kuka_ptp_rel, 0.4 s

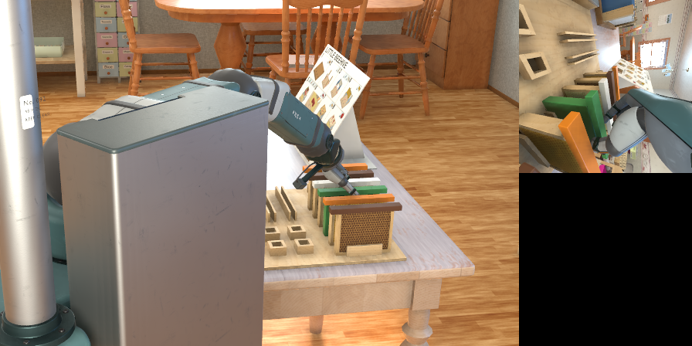R joints 80 83 40 4 -55, 189 -819 119, -41 -51 -76, 78 -63 1, 18, tips 15 23 125, 15 70 126, 6 44 74. Torso joints 716. Base. Camera -705 574 804, 60 -71 -37, -76 -65 2

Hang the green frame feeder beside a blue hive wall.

PTP_REL {A1 -0.01, A2 0.09, A3 -0.15, A4 0.08, A5 0.00}
GRIP(10.2)
SET_thumb({thumb_x 0.0, thumb_y 5.0, thumb_z 0.0})
SET_index({index_x 0.1, index_y -5.7, index_z 0.0})
